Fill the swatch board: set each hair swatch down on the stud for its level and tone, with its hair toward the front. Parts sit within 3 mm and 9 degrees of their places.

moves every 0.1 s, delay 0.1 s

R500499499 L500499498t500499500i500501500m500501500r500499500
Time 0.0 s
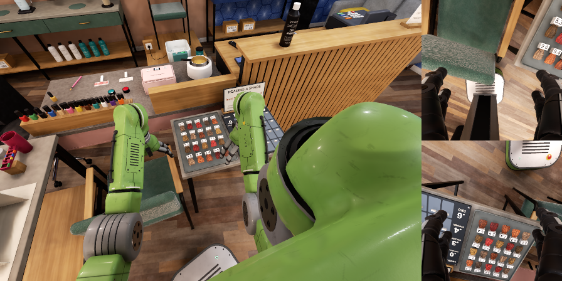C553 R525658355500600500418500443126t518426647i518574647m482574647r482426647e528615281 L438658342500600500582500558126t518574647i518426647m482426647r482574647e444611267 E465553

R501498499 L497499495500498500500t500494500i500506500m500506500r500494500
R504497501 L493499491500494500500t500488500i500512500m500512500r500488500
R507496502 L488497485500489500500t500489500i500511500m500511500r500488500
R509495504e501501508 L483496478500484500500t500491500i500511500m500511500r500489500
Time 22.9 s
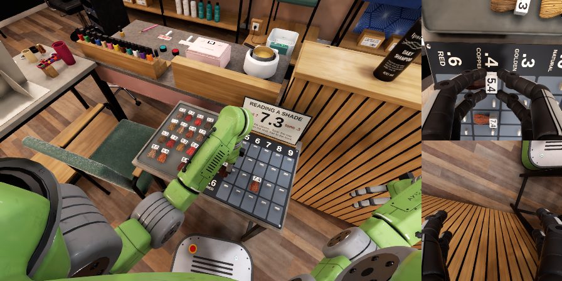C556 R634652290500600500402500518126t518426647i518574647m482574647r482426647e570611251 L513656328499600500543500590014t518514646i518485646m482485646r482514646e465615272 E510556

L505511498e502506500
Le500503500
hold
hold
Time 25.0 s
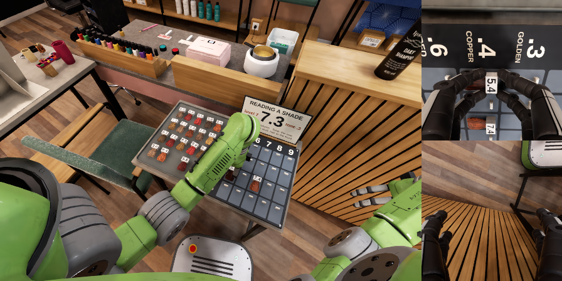C556 R634651290500600500402500519126t518426647i518574647m482574647r482426647e571610251 L518663327500600498544502590016t518515646i518484647m482484646r482515646e466617273 E510556

Lr500503500
Lt500502500m500498500
L499498499
L499493499t500501500m500499500r500501500
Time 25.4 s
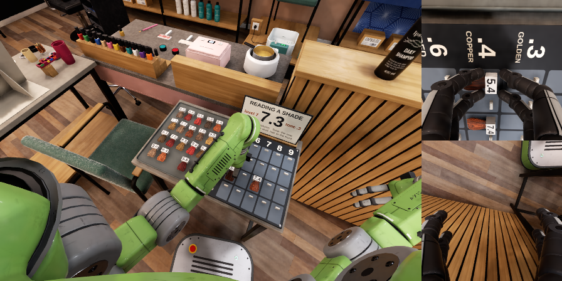C556 R634651290500600500402500519126t518426647i518574647m482574647r482426647e571610251 L518663327500600498544502590022t518518646i518481647m482481647r482518646e466617273 E510556

L498487501
L490482507
L480482514
L470489523
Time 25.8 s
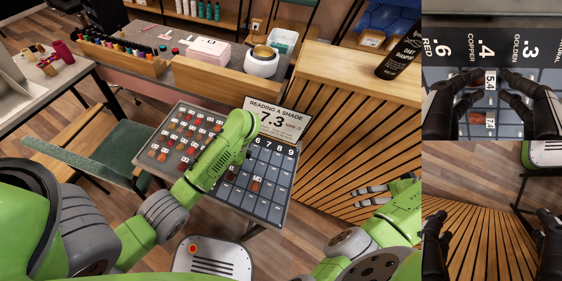C556 R634651290500600500402500519126t518426647i518574647m482574647r482426647e571610251 L516658328500600498544501590023t518519646i518481647m482481647r482519646e466614274 E510556

L462496529500502500500
L459499532500503500500
L460500532501504500500
L464502528502505501500
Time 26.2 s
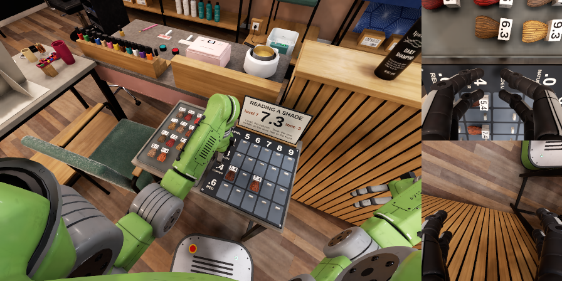C556 R634651290500600500402500519126t518426647i518574647m482574647r482426647e571610251 L502655340501600498546502589023t518519646i518481647m482481647r482519646e463612277 E510556

L470505523502505501500
L480507515502504500500
L489508507501503500500
L495506502
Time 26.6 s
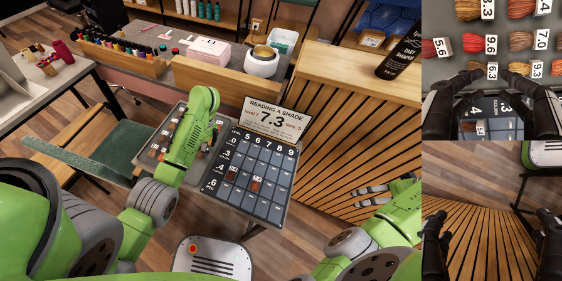C556 R634651289500600500402500519126t518426647i518574647m482574647r482426647e571610251 L490657350500600499551500586023t518519646i518481647m482481647r482519646e460612281 E510556

hold
hold
hold
L499504499
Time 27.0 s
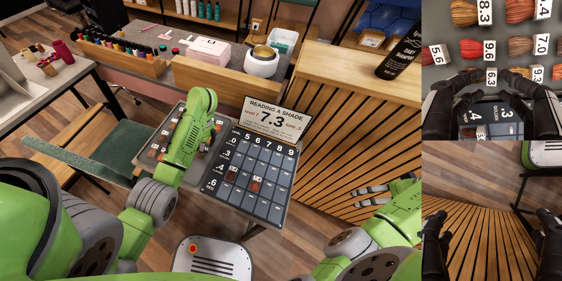C556 R634651289500600500402500519126t518426647i518574647m482574647r482426647e571610251 L489659351500600500553500585023t518519646i518481647m482481647r482519646e460612281 E510556

L499508500
L499509500
L499508500
L499506499
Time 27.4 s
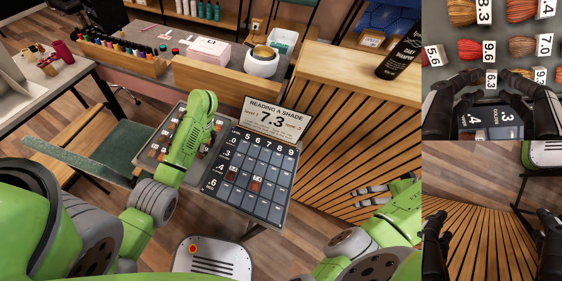C556 R634651290500600500402500519126t518426647i518574647m482574647r482426647e571610251 L489662351500600500553500585023t518519646i518481647m482481647r482519646e460614281 E510556

L499504499
hold
hold
hold
